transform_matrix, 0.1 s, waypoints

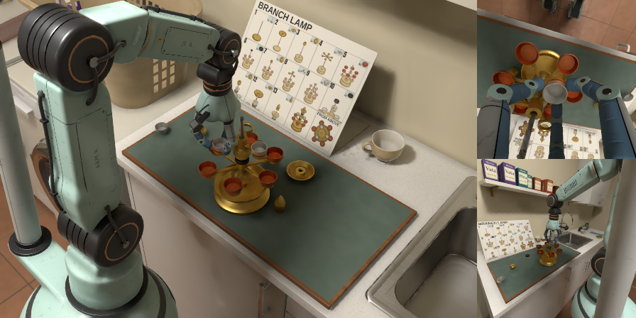R 314 20 205, 0 0 -100, 26 97 0, 36, tips 0 -27 146, 21 11 145, -23 14 146. Base. Camera -315 -627 1014, 53 49 -69, 68 -73 0
matrix: -0.965 0.261 -0.004 0.314 0.261 0.965 0.000 0.020 0.004 -0.001 -1.000 0.205; gripper: 0.036; thumb: 0.000 -0.027 0.146; index: 0.021 0.011 0.145; middle: -0.023 0.014 0.146
base: 0.000 0.000 0.000

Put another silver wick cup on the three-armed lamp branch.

matrix: -0.964 0.266 0.000 0.314 0.266 0.964 0.007 0.020 0.002 0.007 -1.000 0.205; gripper: 0.050; thumb: 0.000 -0.034 0.146; index: 0.028 0.016 0.146; middle: -0.029 0.016 0.146
base: 0.000 0.001 0.001
